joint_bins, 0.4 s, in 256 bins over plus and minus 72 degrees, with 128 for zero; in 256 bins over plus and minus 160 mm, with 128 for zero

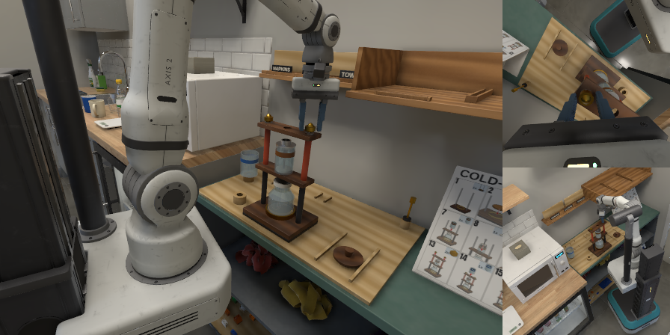R joints -10 2 111 -1 66 132, 463 71 345, 1 -1 -100, -85 52 -1, 36. Torso joints 491. Base. Camera -2 -472 520, 43 81 -40, 89 -46 4

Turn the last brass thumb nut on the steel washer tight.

128 129 127 128 129 50 82 128 128 128 128
